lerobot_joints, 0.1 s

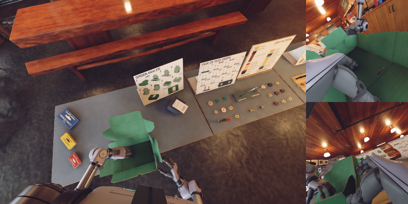R joints -41 8 77 140 -74 -98, 82 -67 876, 24 94 -23, 85 -8 52, 69, tips 15 7 124, 25 94 125, 5 87 125, -14 87 122, -36 87 109. L joints -44 18 114 61 -66 -90, 97 211 811, -4 -13 -99, -18 98 -12, 96, tips 44 30 112, 26 -105 125, 5 -107 126, -16 -106 122, -40 -102 103. Torso joints 606. Base. Head 8 68. Camera 216 8 1693, 36 5 -93, 14 -99 0
{"right_j1.pos": -41.4, "right_j2.pos": 8.5, "right_j3.pos": 76.5, "right_j4.pos": 140.4, "right_j5.pos": -74.0, "right_j6.pos": -97.6, "right_grip.pos": 72, "right_thumb_x.pos": 14.6, "right_thumb_y.pos": 7.0, "right_thumb_z.pos": 124.3, "right_index_x.pos": 24.9, "right_index_y.pos": 94.5, "right_index_z.pos": 124.8, "right_middle_x.pos": 5.0, "right_middle_y.pos": 87.0, "right_middle_z.pos": 124.9, "right_ring_x.pos": -14.4, "right_ring_y.pos": 87.2, "right_ring_z.pos": 122.0, "right_little_x.pos": -36.4, "right_little_y.pos": 86.8, "right_little_z.pos": 109.4, "left_j1.pos": -43.8, "left_j2.pos": 17.5, "left_j3.pos": 113.9, "left_j4.pos": 61.2, "left_j5.pos": -66.0, "left_j6.pos": -90.1, "left_grip.pos": 100, "left_thumb_x.pos": 43.5, "left_thumb_y.pos": 30.3, "left_thumb_z.pos": 112.2, "left_index_x.pos": 25.9, "left_index_y.pos": -104.9, "left_index_z.pos": 124.6, "left_middle_x.pos": 5.0, "left_middle_y.pos": -107.1, "left_middle_z.pos": 125.7, "left_ring_x.pos": -16.1, "left_ring_y.pos": -106.3, "left_ring_z.pos": 121.7, "left_little_x.pos": -39.7, "left_little_y.pos": -101.9, "left_little_z.pos": 103.0, "t1.pos": 605.5, "forward.pos": 0.0, "left.pos": 0.0, "turn_left.pos": 0.0, "pan.pos": 8.0, "tilt.pos": 68.4}

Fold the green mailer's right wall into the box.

{"right_j1.pos": -39.9, "right_j2.pos": 5.8, "right_j3.pos": 72.6, "right_j4.pos": 140.8, "right_j5.pos": -78.3, "right_j6.pos": -103.1, "right_grip.pos": 69, "right_thumb_x.pos": 14.5, "right_thumb_y.pos": 6.8, "right_thumb_z.pos": 124.1, "right_index_x.pos": 23.9, "right_index_y.pos": 89.5, "right_index_z.pos": 124.8, "right_middle_x.pos": 5.0, "right_middle_y.pos": 86.7, "right_middle_z.pos": 124.6, "right_ring_x.pos": -14.3, "right_ring_y.pos": 87.4, "right_ring_z.pos": 122.0, "right_little_x.pos": -36.6, "right_little_y.pos": 86.8, "right_little_z.pos": 109.3, "left_j1.pos": -43.6, "left_j2.pos": 17.3, "left_j3.pos": 113.7, "left_j4.pos": 61.1, "left_j5.pos": -66.0, "left_j6.pos": -90.3, "left_grip.pos": 100, "left_thumb_x.pos": 43.1, "left_thumb_y.pos": 31.2, "left_thumb_z.pos": 111.0, "left_index_x.pos": 25.9, "left_index_y.pos": -106.0, "left_index_z.pos": 124.5, "left_middle_x.pos": 5.0, "left_middle_y.pos": -105.7, "left_middle_z.pos": 125.8, "left_ring_x.pos": -16.2, "left_ring_y.pos": -106.2, "left_ring_z.pos": 121.8, "left_little_x.pos": -40.2, "left_little_y.pos": -102.6, "left_little_z.pos": 102.8, "t1.pos": 605.4, "forward.pos": 0.0, "left.pos": 0.0, "turn_left.pos": 0.0, "pan.pos": 7.9, "tilt.pos": 68.4}
